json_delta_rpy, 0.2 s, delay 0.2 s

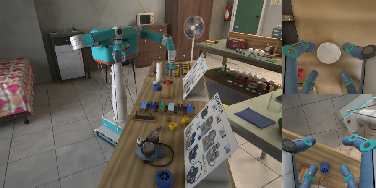R 338 -267 285, 0 0 -100, -17 98 0, 65, tips 0 -39 123, 39 0 123, 0 39 123, -40 0 123. L 494 236 37, -1 -2 -100, 97 -25 0, 64, tips 0 38 123, 39 0 123, 0 -39 123, -39 0 123. Base. Camera 1427 -1268 707, -59 68 -44, 76 65 -2

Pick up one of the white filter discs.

{"right": {"grip": 0.52}, "left": {"position": {"x": 0.3, "y": 0.0, "z": -8.1}, "rotation": {"roll": 0.1, "pitch": -0.2, "yaw": 0.0}, "grip": 0.50}}
